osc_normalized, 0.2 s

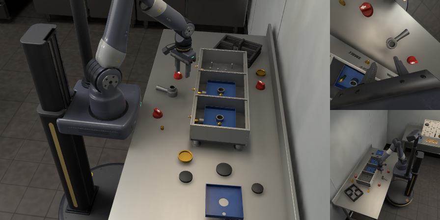R 339 244 138, 0 0 -100, -79 61 -1, 50. Base. Camera 461 -1056 1095, -11 73 -67, 99 15 0

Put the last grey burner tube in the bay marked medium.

[-0.183, 0.014, -0.180, 0.010, -0.003, -0.192, 0.09, 0.000, 0.000, 0.000]
